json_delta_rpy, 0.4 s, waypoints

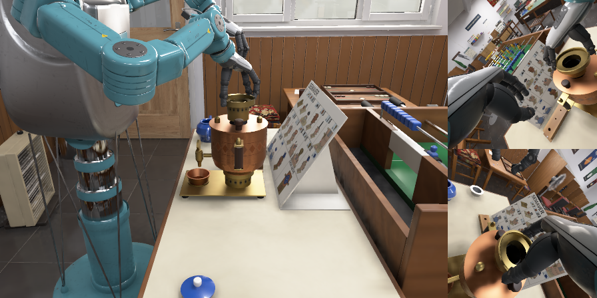R 472 -78 278, 2 2 -100, 76 65 3, 88, tips 15 -4 125, 24 101 126, 6 98 126. L 452 96 356, 8 -3 -100, -93 35 -9, 26, tips 15 -26 124, 23 -67 126, 6 -68 125. Base. Camera 471 -1015 529, -4 92 -40, 100 4 -1

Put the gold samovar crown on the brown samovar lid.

{"right": {"position": {"x": 0.3, "y": -0.1, "z": -11.1}, "grip": 0.77, "thumb": {"thumb_x": 1.5, "thumb_y": 29.1, "thumb_z": 1.0}, "index": {"index_x": -1.2, "index_y": -12.4, "index_z": 2.9}, "middle": {"middle_x": 0.0, "middle_y": -13.4, "middle_z": 0.0}}, "left": {"position": {"x": -0.1, "y": 0.0, "z": 0.0}, "thumb": {"thumb_x": 0.0, "thumb_y": 0.5, "thumb_z": 0.2}, "index": {"index_x": 0.4, "index_y": 0.7, "index_z": 0.1}, "middle": {"middle_x": 0.2, "middle_y": 0.6, "middle_z": 0.1}}, "base": {"forward": 0.0, "left": 0.1, "turn_left": 0.0}}
